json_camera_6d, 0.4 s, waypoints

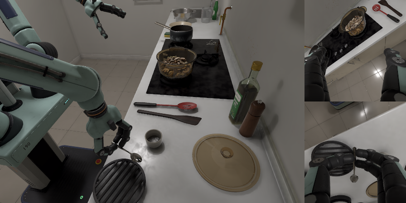R -124 158 605, 19 73 65, 60 -61 52, 0, tips 0 -13 159, 15 9 160, -15 9 160. L -226 -453 986, 77 57 29, -50 82 -29, 152, tips 0 92 177, 15 -91 178, -15 -91 178. Camera 581, -6 -76 -64
{"right": {"position": [-0.124, 0.158, 0.605], "rotation": [-0.779, -0.293, 0.554, 0.598, -0.613, 0.516], "gripper": 0.000, "thumb": [0.000, -0.013, 0.159], "index": [0.015, 0.009, 0.160], "middle": [-0.015, 0.009, 0.160]}, "left": {"position": [-0.226, -0.453, 0.986], "rotation": [0.406, -0.079, -0.910, -0.495, 0.818, -0.292], "gripper": 0.152, "thumb": [0.000, 0.092, 0.177], "index": [0.015, -0.091, 0.178], "middle": [-0.015, -0.091, 0.178]}}

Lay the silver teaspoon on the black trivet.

{"right": {"position": [-0.144, 0.222, 0.570], "rotation": [-0.785, -0.228, 0.576, 0.591, -0.558, 0.583], "gripper": 0.000, "thumb": [0.000, -0.009, 0.155], "index": [0.015, 0.007, 0.160], "middle": [-0.015, 0.007, 0.160]}, "left": {"position": [-0.226, -0.453, 0.986], "rotation": [0.407, -0.079, -0.910, -0.495, 0.818, -0.292], "gripper": 0.152, "thumb": [0.000, 0.092, 0.177], "index": [0.015, -0.091, 0.178], "middle": [-0.015, -0.091, 0.178]}}
